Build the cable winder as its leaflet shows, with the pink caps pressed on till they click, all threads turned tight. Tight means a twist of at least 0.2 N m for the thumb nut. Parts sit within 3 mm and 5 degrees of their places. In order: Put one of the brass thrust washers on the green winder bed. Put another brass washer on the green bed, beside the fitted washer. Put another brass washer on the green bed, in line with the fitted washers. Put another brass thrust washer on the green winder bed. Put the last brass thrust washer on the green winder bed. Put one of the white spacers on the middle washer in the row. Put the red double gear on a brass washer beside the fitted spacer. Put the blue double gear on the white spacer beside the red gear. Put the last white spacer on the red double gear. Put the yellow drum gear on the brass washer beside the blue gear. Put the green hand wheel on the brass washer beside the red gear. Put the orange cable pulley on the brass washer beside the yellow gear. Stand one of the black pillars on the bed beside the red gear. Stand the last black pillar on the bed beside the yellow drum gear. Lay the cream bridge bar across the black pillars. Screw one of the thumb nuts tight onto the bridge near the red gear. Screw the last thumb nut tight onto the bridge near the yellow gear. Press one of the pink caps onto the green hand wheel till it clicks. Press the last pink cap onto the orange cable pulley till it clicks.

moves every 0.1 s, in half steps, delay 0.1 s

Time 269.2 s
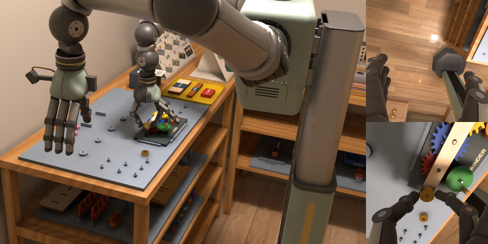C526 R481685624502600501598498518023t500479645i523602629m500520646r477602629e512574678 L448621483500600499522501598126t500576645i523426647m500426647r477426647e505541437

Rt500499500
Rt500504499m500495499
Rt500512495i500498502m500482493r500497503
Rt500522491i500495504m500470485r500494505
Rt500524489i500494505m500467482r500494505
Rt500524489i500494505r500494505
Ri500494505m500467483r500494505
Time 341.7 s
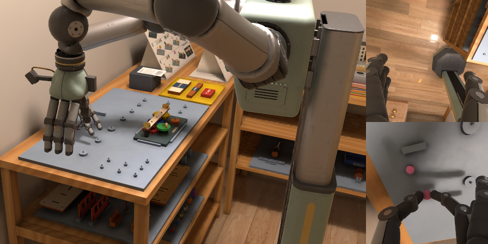C526 R419689625503600499589496454010t500486645i523586642m500513647r477587642e488591631 L448621483500600500522501598126t500576645i523426647m500426647r477426647e505541437

R570438506498504499500i500496502
R589450505500504500500e543452606
R603472506500504500500e549458595
R610490506498504499500i500497501e549468579
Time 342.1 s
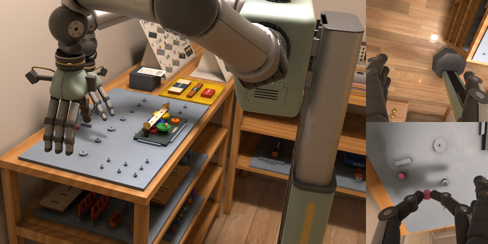C526 R435675627502600499587498452010t500486645i523583643m500513647r477587642e499576660 L448621483500600499522501598126t500576645i523426647m500426647r477426647e505541437

R612498507498504496500e549472567
R612500507499506497500i500497501
R612502507499506497500i500497501
R611500508498504499500
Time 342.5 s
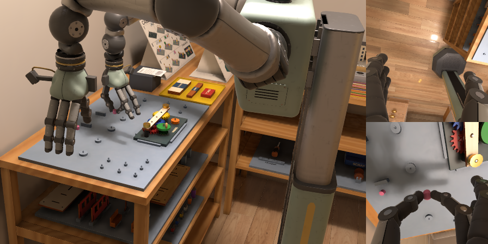C526 R459674628502600499585497448010t500486645i523579644m500513647r477587642e510573675 L448621483500600500522501598126t500576645i523426647m500426647r477426647e505542437

R611500508498504499500
R607504506499504497500e550502545
R604510507499504497500e546506536
R591520506501504498500e539512532
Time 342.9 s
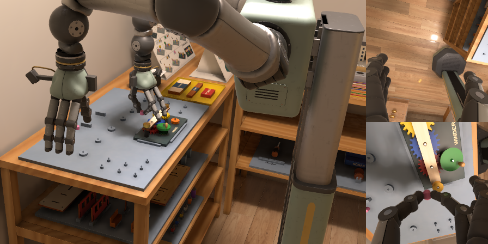C526 R479675630503600498584497445010t500486645i523578645m500513647r477587641e520573684 L448621483500600499522501598126t500576645i523426647m500426647r477426647e505542437

R573530505500504500500
R549528503
R529520503
R512508503
